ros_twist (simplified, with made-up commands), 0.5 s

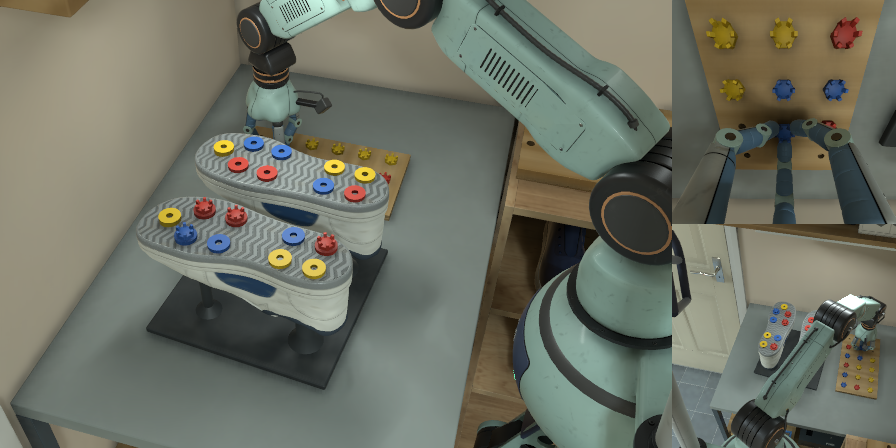R 563 -284 36, 0 -1 -100, 48 88 -1, 17, tips 0 -15 147, 15 8 147, -15 10 147. Base. Camera 144 714 895, 21 -69 -70, -95 -30 1

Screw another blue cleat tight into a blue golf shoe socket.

twist: {linear: {x: -0.006, y: 0.038, z: 0.231}, angular: {x: 0.01, y: 0.01, z: 0.52}}
gripper: {position: 0.002}
thumb: {thumb_x: 0.000, thumb_y: 0.000, thumb_z: 0.000}
index: {index_x: -0.001, index_y: -0.002, index_z: -0.001}
middle: {middle_x: 0.000, middle_y: -0.002, middle_z: 0.000}
cmd_vel: {linear: {x: 0.000, y: 0.000}, angular: {z: 0.000}}
